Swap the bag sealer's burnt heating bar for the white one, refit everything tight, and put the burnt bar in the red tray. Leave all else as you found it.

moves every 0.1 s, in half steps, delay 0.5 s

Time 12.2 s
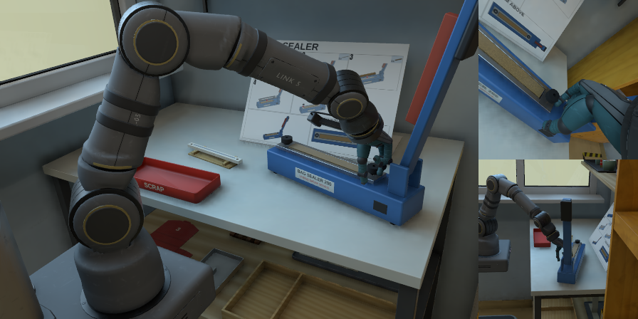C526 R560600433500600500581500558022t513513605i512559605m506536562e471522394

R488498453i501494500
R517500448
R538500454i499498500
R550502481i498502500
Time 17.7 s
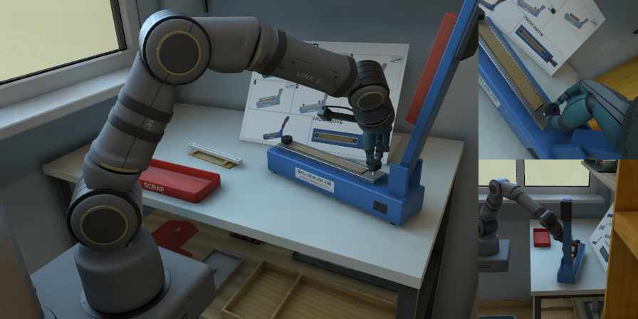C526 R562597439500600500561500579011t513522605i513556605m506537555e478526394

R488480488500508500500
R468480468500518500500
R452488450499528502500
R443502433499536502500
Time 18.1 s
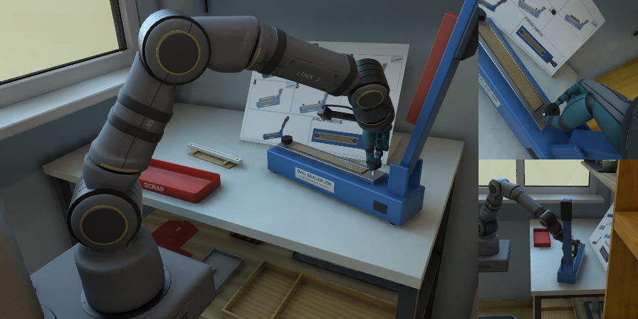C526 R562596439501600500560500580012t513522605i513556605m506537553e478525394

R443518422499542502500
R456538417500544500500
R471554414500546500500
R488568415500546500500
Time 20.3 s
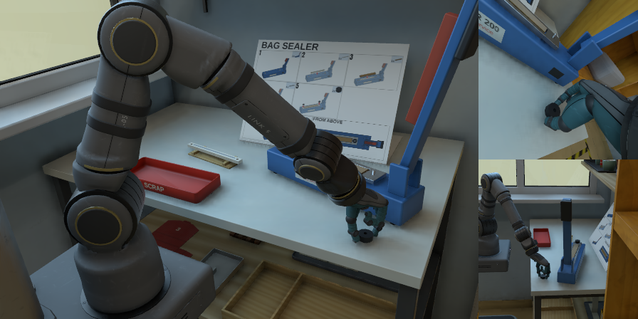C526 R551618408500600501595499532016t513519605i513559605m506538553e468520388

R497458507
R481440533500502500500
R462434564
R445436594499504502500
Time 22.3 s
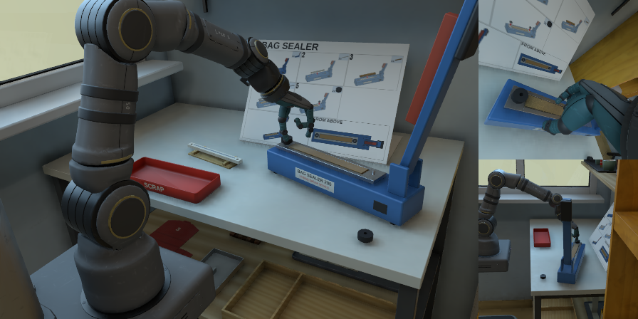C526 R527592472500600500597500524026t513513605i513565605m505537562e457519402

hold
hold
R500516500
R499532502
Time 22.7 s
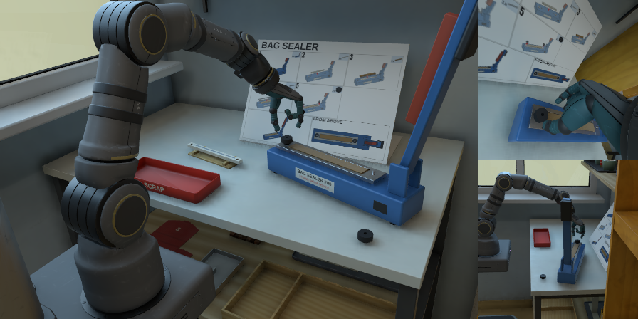C526 R523592483500600500598500522026t513513605i513565605m505537562e460522410

R499542502
R499542502t500503500i500497500
R500532500t500509500i500492500
Rt500507500i500493500
Rt500506499m500500499
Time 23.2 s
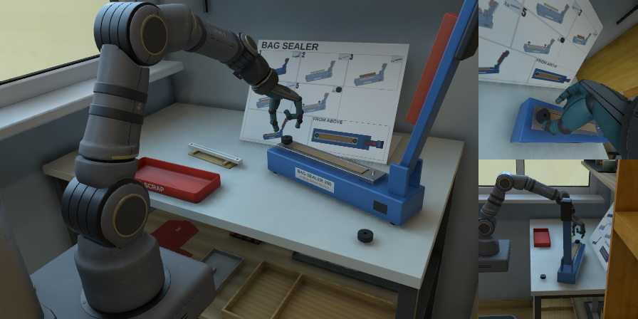C526 R523592484500600500598500522026t513513605i513565605m505537562e460523410

R500504500t500501500i500499500m501500500
R500502500500498500500i500496500
Rt500499500m500500501
Ri500495500
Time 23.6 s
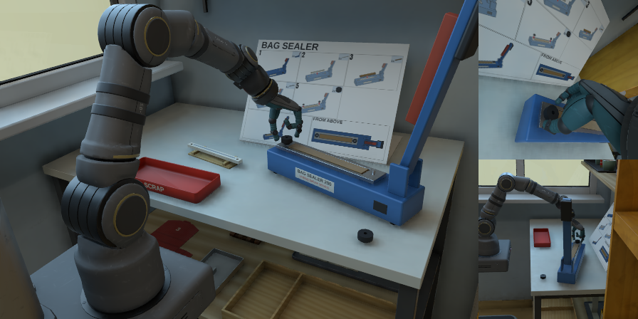C526 R523599484500600500597500522022t513515605i513563605m505537562e461524412

R502500501500494500500t500507499i500496499
R500500500500470500500t501513497i501490497m500500497
R500500500500442500500t501518495i502485495
R501500498500420500500
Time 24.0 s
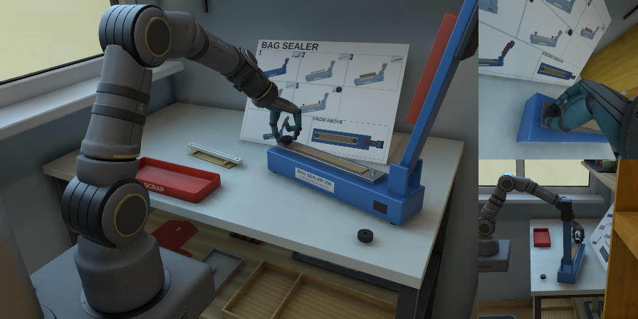C526 R523600484500600500597500522015t513519605i513558605m505536562e461524413

R501500498500410500500i503485495m500500497
R503498499500406500500
R503498499503410499500m500500497
R504498500503434499500t501515496i502484495m500500497
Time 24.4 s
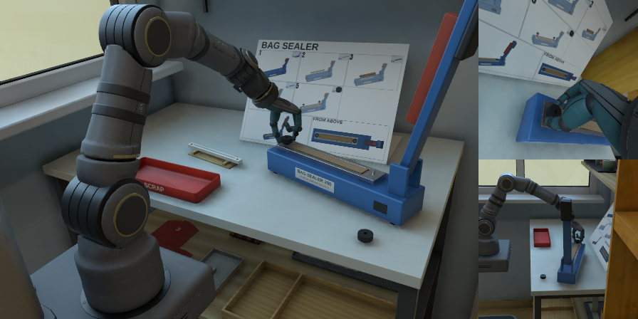C526 R523600484500600500596500527012t513521604i513555605m505536562e461524412

R504498502503460499500
hold
Ri501485495m500500498
hold
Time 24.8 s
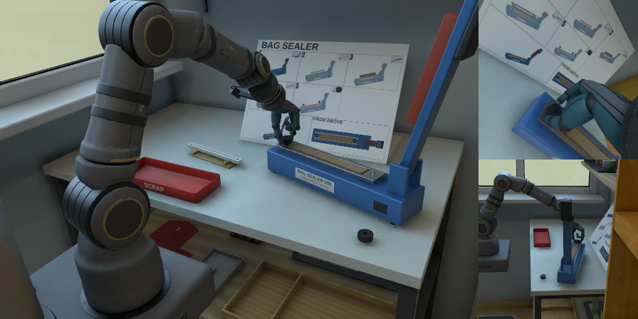C526 R522600484500600499575501566011t513523604i514555605m505537558e464522406

hold
Rt500517495m500501499
hold
Rt500513497i502489497
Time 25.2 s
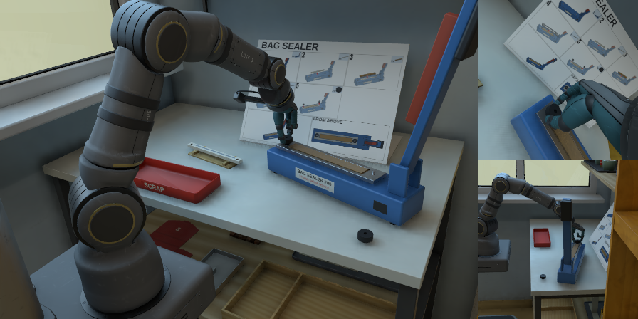C526 R523600484500600500553500585011t514522604i514554605m505537555e469523402

Rt500504499i501496499
R501498498t500499500i500501500m500499501
R496500489t500499500
R489502480t500498500i500502500
R476504480t500498500i500502500
R461502485t500494500i500503500m500500501
R456504480t499494500i500503499m500500504
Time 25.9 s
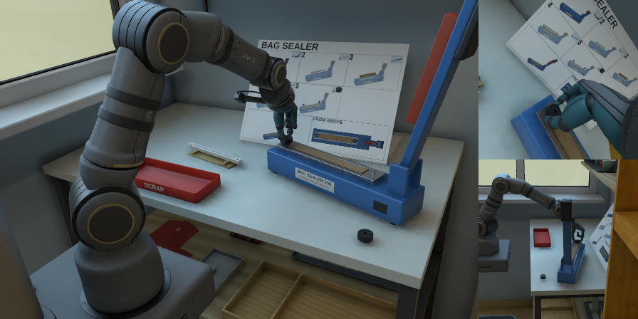C526 R523600484500600500552500586013t514521604i514555605m505538553e470523401

R461504469m500500505
R483502455m500500505
R506502448i500494499m500500505
R533500456i499492500
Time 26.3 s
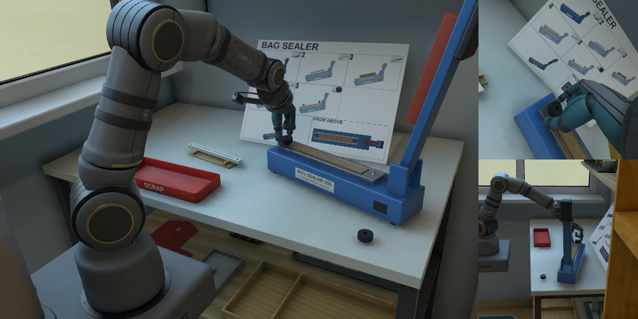C526 R521600482501600501552499585019t514519604i513565606m505537554e468522400

R554500467i498492500
R562502495i496496500
R548504524i497504500
R517504545i497506500
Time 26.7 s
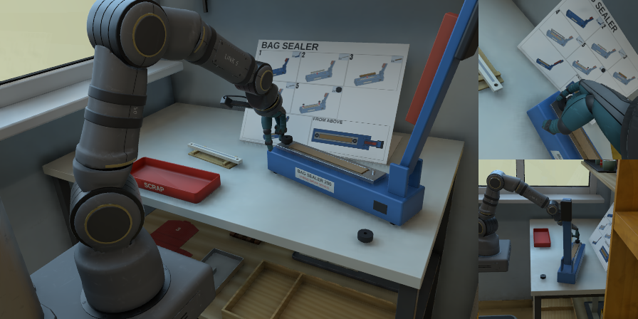C526 R515600478501600501551499586028t513513604i515572605m505536559e463520398

R489502548i497507501
R468500538i498505501
R453500523i499504500
R450500499
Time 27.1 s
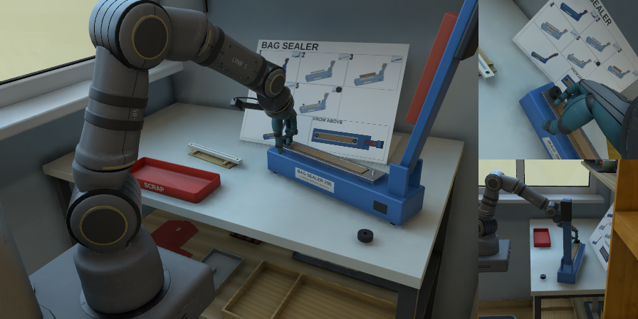C526 R522600474500600501551499586022t513513604i514558605m505536562e464520396

R458500477i501496500
R481500459i502493500
R505500450i502489500
R534500454i500487500
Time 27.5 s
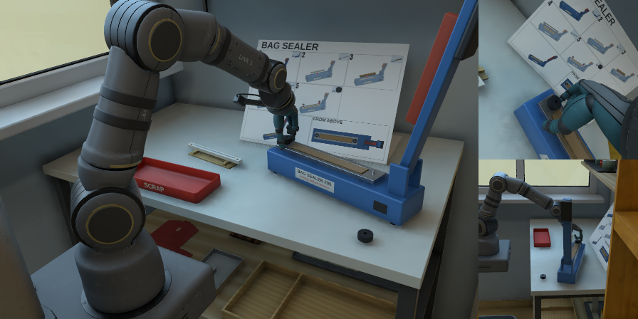C526 R521600481500600500552500585027t513513604i511569606m505536562e467522399

R555500466i498486500
R564502489i496487499
R555504520i496499500
R518504543i497503500
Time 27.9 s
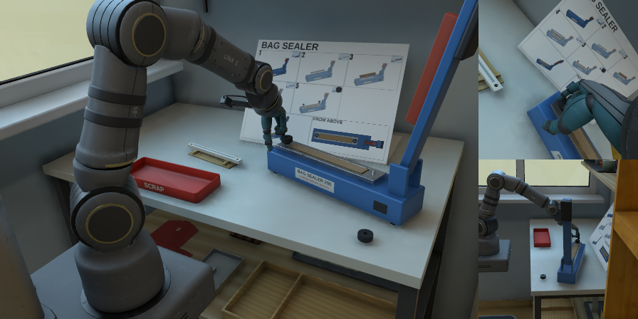C526 R515600478500600501551499586030t513513604i515574605m505536562e462519397

R488502547i497507500
R466500537i498507500
R450498524i499506500
R446500502
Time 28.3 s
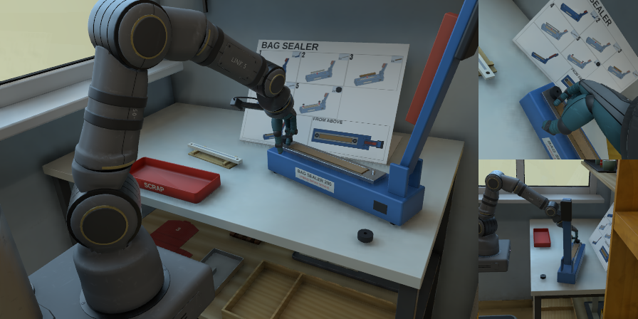C526 R523600475500600501551499586021t513513604i514556604m505536562e466521397

R458500477i501496500
R481500459i502492500
R506500448i502490500
R534500454i500488500
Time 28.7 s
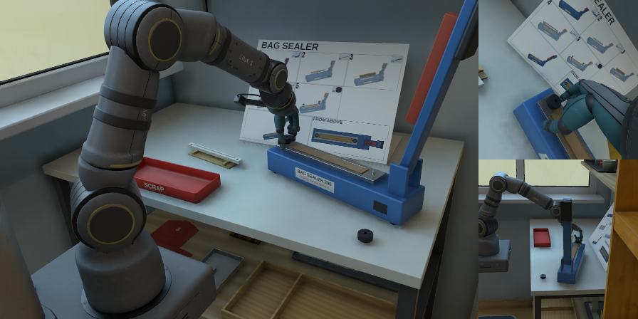C526 R522600481500600500552500585027t513513604i511569605m505536562e467522400

R555500466i499488500
R562500493i497493499
R549504522i497502500
R518504543i497504500
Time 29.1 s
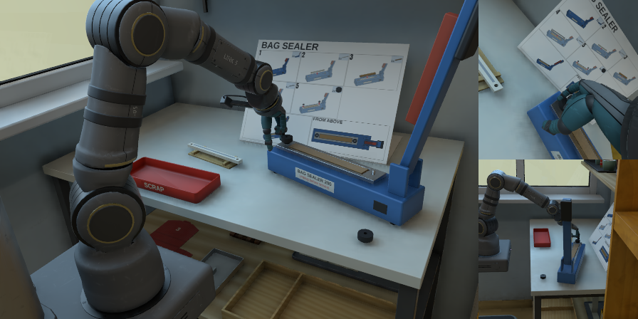C526 R515600479500600501551499586029t513513604i514573605m505536562e462520398

R489502548i497507501
R468500538i498508501
R450500524i499507501
R447500500i500501500
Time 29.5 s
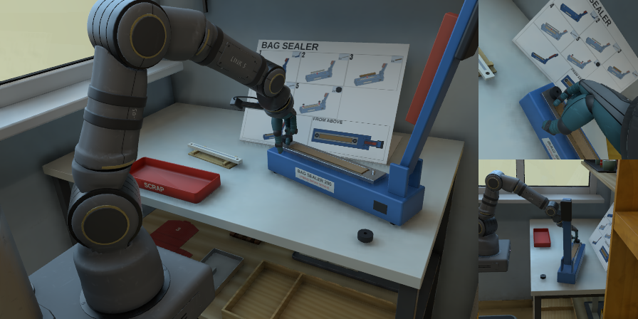C526 R522600475500600501551499586021t513513604i514557604m505536562e464520396

R458500477
R481500459i502493500
R505500450i501490500
R534500454i500487500
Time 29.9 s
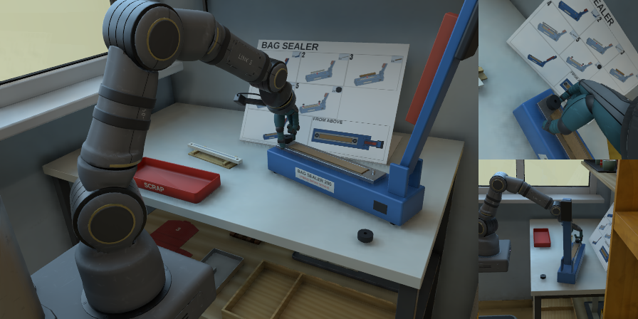C526 R522600481500600500552499585027t513513604i511568605m505536562e467521400

R555498466i498486499
R561500492i497494499
R546502525i498501500e544516513
R514500541i498502500
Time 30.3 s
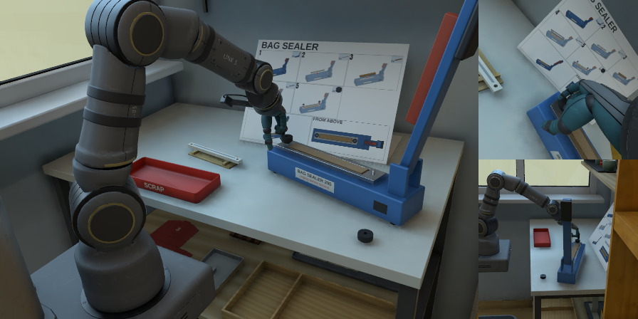C526 R515600479500600501551499586030t513513604i514575605m505536562e462520398

R492498547500502500500i499503500
R488496545i499504500
R496496538i500502500
R504496526
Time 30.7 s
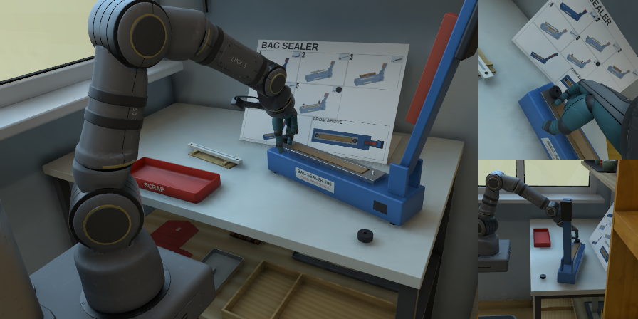C526 R522600475500600500552500586022t513513604i513560605m505536562e463520397

Ri501500500
hold
R502498501
hold
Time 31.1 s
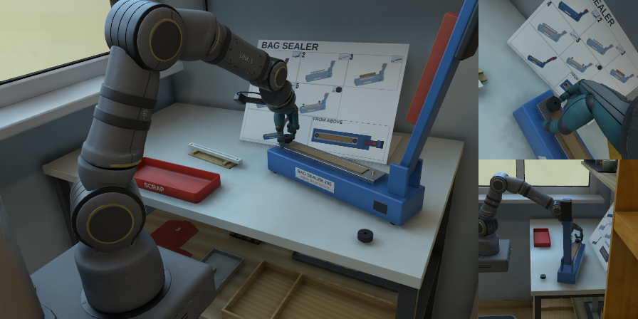C526 R522599482500600500552500585025t513513604i511565605m505536562e467522400

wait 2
R493502490
R486504483
R472502483
R461500489
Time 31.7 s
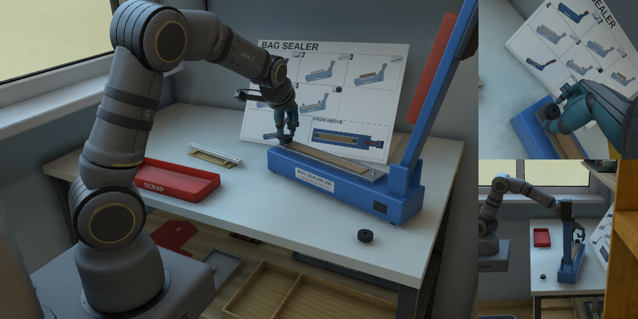C526 R523599484500600500552500585025t513513604i512565605m505536562e469523402

R459500484
R465502471
R487500457
R510500449i500495500
R537500457
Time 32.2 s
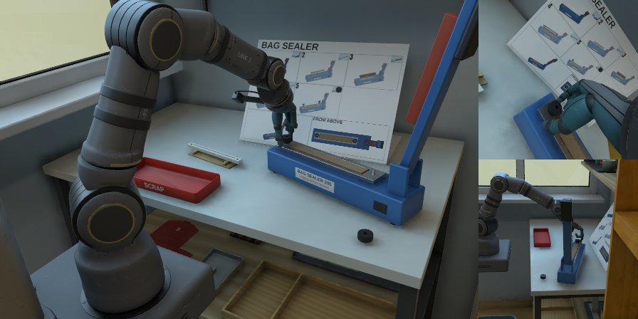C526 R521599482500600501552499585025t513513604i512566605m505536562e467522400

R552500473
R553502504i499503501
R542502528i499504501
R515502544i499504501
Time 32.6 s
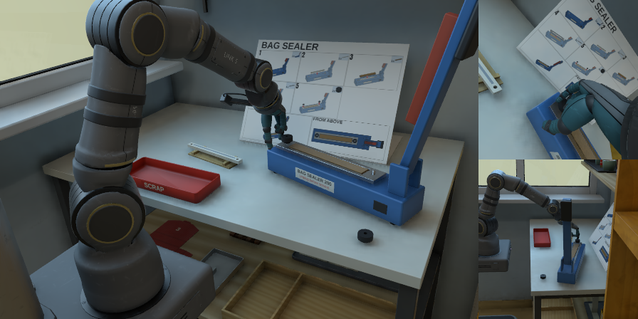C526 R515599479500600501552499586026t513513604i514567605m505536562e462519398

R494500548i499503500
R489498543500508500500
R496496538500516500500
R505494524500524500500
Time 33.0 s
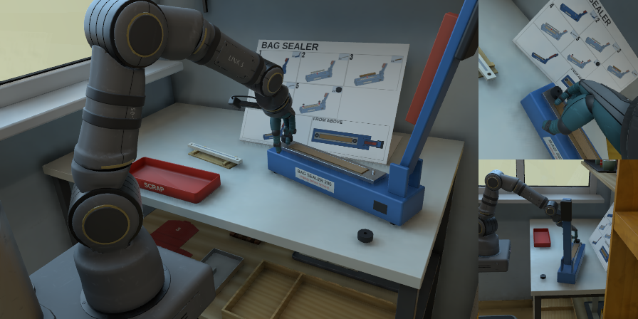C526 R521599474500600501552499585024t513513604i513562605m505536562e463520396

R505496513500524500500t500503500i501497500
R504498506500518500500t500509500i501491500
Rt500509500i501489500
Rt500505499i501494499
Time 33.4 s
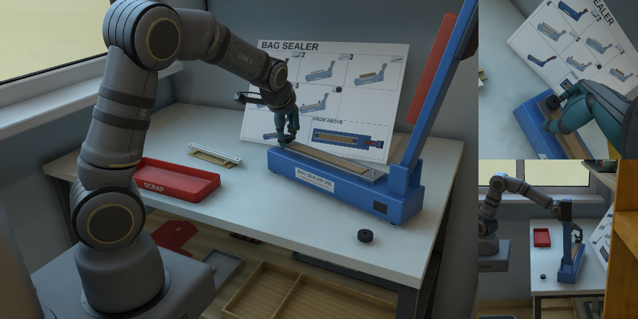C526 R522599481500600500553500585026t513513604i512567606m505536562e467522400

R500500500500500500500t500501500i500497500
R500500500500498500500i500498500
R500500500500492500500t500504499i500493499m500500499
R500500500500470500500t500509498i501489497m500500497
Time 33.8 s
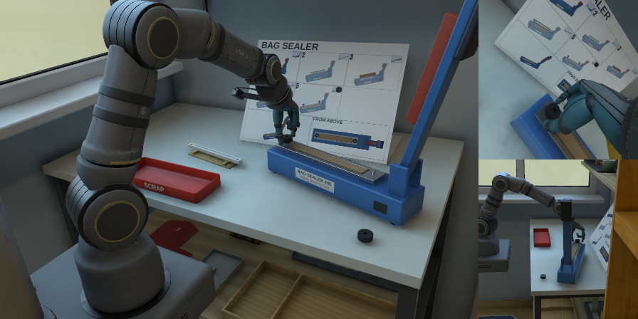C526 R523599484500600500563500578022t513516605i512564606m505536562e466522403

R501500498500446500500t501511498i502488497
R503498499500438500500m500500497
R503494499502444501500m500500497
R502490501503456499500t501509498
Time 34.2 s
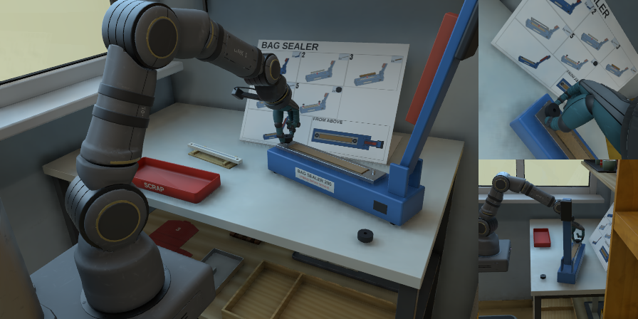C526 R523599484500600500564500577015t513520604i513558606m505536562e465522404

R502486501503468499500m500500497
R500486500
R500488500500490500500
R500492500m500500498
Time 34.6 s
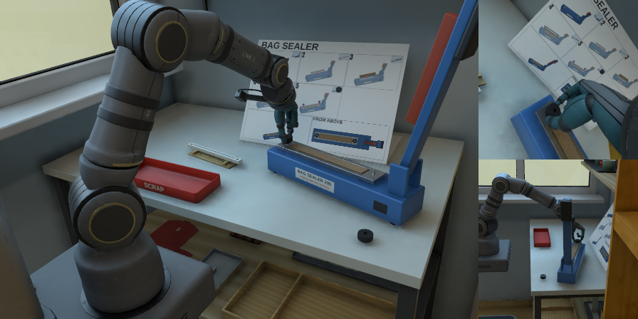C526 R523599484500600499546501589012t513522604i513556605m505536559e470523401

R500494500
R500496500499498502500
Rt502510498m500501498
hold
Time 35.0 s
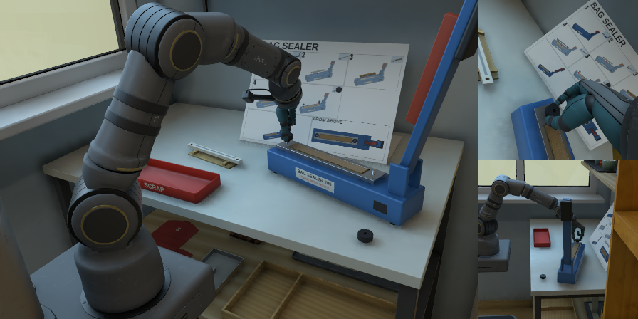C526 R523597484500600500527500596012t513522604i514555605m505536556e474524399

hold
hold
R500486509500504500500
R494476519500508500500
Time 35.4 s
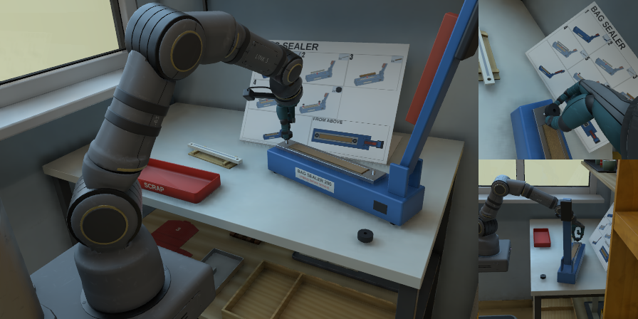C526 R523596484500600500525500597012t513522604i514555605m505536554e474524398

R469482541500516500500
R441506557500522500500
R425542569501530498500
R427574570501534498500
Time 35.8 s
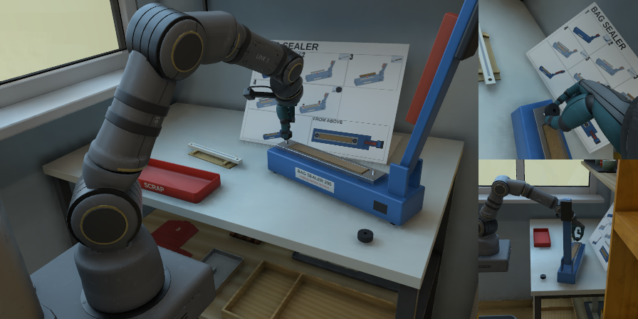C526 R523596484500600500524500597012t513521604i514555605m505537553e475525398

R446598561501534498500
R468606547502530501500
R484594530502522501500
R495574515
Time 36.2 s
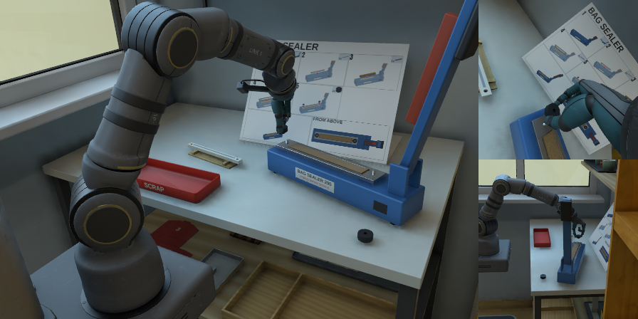C526 R519594489499600500531500595012t513521604i514555605m505537553e472524401

R499546506
R502526501t501508498i500492498
Rt500503499i500497499
R500504500501498498500t500499500i500501500
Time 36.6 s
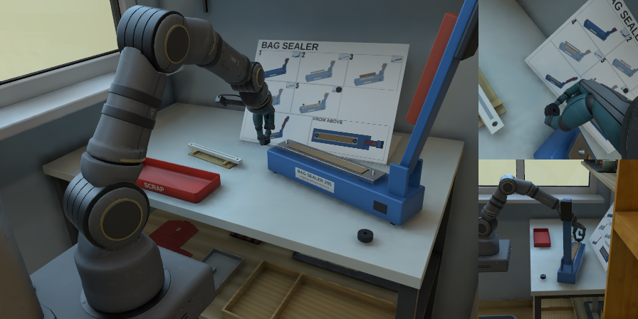C526 R510607499500600500548500588012t513521604i514555605m505537553e468526412

Rt500499500i501501500
Rt500498500i500502500
Rt500498500i500502500
Rt500494500i500506500m500500502
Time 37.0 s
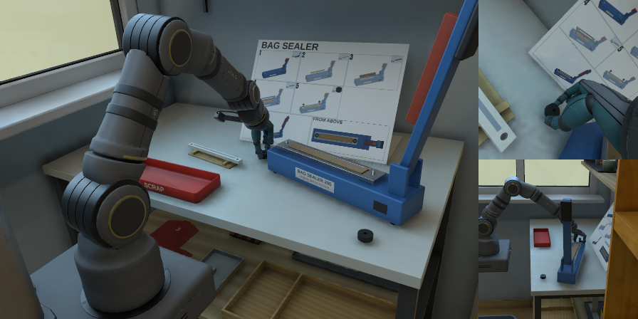C526 R509617501499600500552500585013t513521604i514555605m505537553e468529417

Rt500494500i500508500m500499505
Rm500500506
R501496498i499504500m500500505
R501482498m500500505
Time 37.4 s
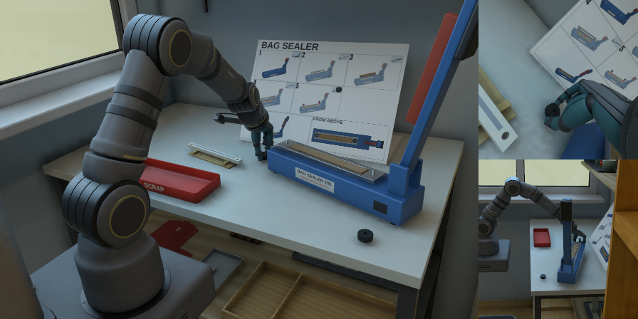C526 R509617501500600501552499586015t513520604i514557606m505537553e468529418

R501464498
R500450500m500500503
R500446500
R502460501
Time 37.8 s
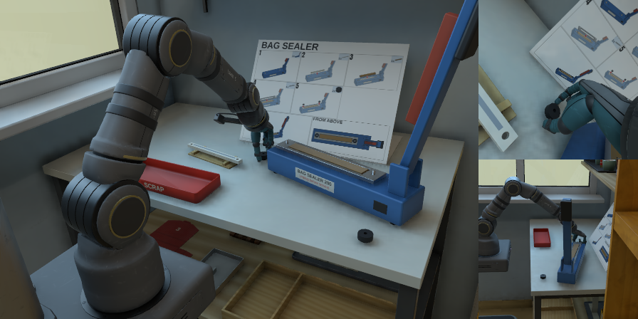C526 R509618501500600501552499586024t513514604i514564606m505537557e468529418

hold
R503490499
hold
hold
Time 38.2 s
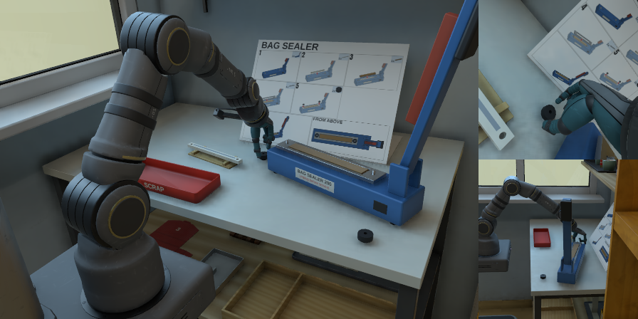C526 R509613501500600500552499586026t513513604i513566606m505537561e467527416

hold
R500500500
Rt500497501i500503501m500500504
Rt500490501i502511501m499503519
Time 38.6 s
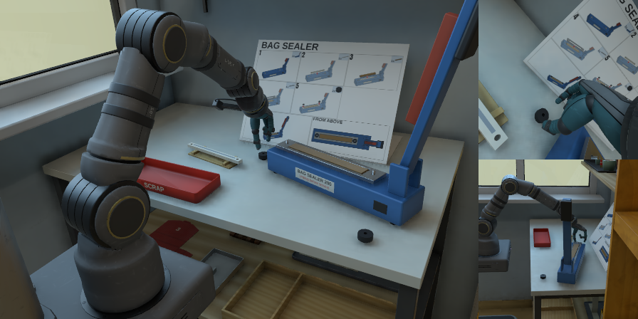C526 R509608501500600501552499586026t513513604i513566606m505537562e466526414

Rt500483500i504518500m498522537
Rt500480498i505519498m498544538
Rm499548525
Rt500491498i502506498m500533508
Rm500518500
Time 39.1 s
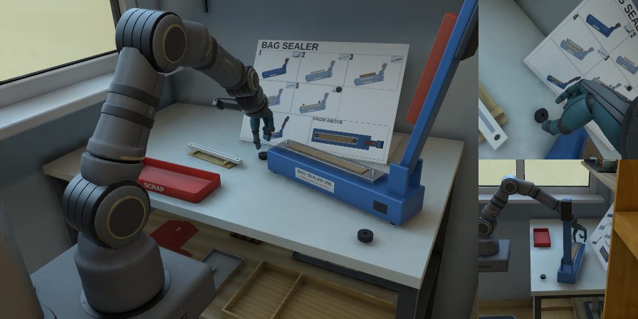C526 R509608501500600501552499586028t513512605i513568606m505537564e466526414

hold
Ri500503499m500504500
hold
hold
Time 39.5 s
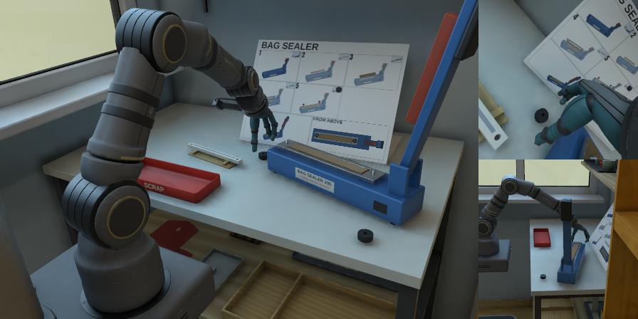C526 R509608501500600501552499586078t513492604i517587605m503578606e466526414

R503480497t500505501i500499500m500498500
R509462489500502500500t500510502i500493501m500493500
R530450467500508500500t500509501i500488500m500488500
R550452442499514502500t500507500m500488500
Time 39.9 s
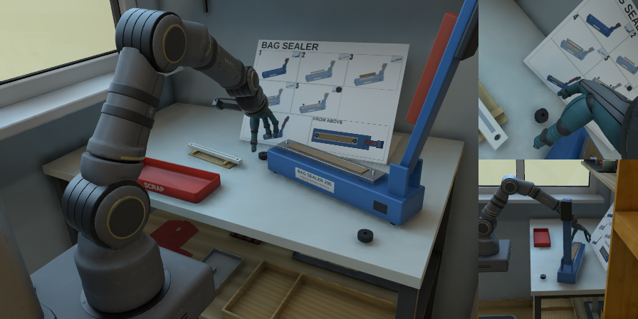C526 R509608501500600501552499586081t513490603i518586605m503590605e466526414

R569458419499518502500t500504500m500495500
R580464405500522500500t500505500i500501499m500495500
R585466400500522500500i500499500m500499500
R586470396498524499500t500507501i500496501m500497500
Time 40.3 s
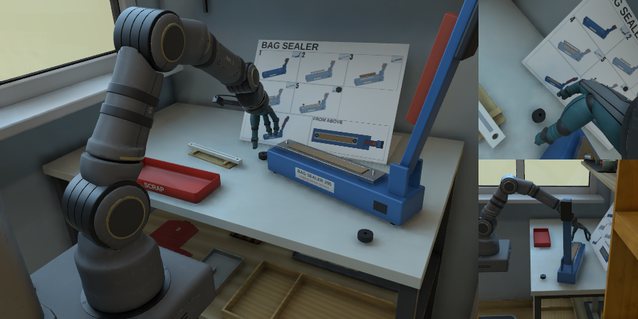C526 R509605500500600501552499585076t513495604i517581607m503586605e466526413

R586472396498524499500t500501500i500498500m500499500
R585474398500524500500i500501500
R583478404500522500500i500502500
R574486413500520500500
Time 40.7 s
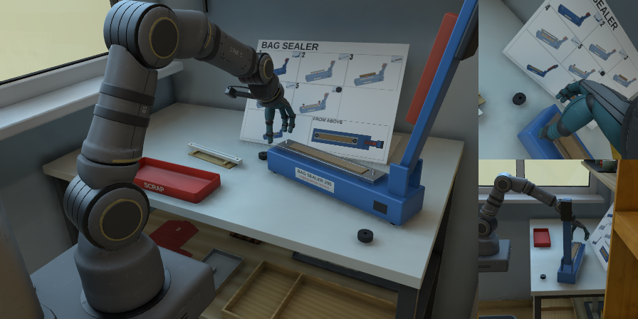C526 R522598486500600501562499579061t513503604i517576605m503576605e465522404

R556502435
R534514458498510499500
R518518480
hold
